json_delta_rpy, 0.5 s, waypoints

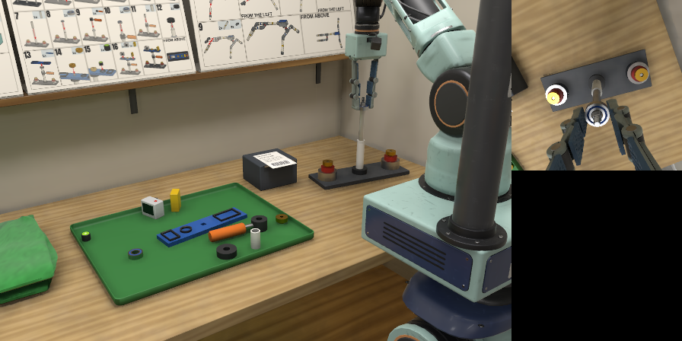R 568 -276 226, 0 0 -100, -19 -98 0, 31. Base. Camera -451 705 568, 79 -49 -36, -53 -85 -2

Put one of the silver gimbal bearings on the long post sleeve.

{"arm": {"position": {"x": 0.1, "y": 0.1, "z": -71.6}, "grip": 0.15}}
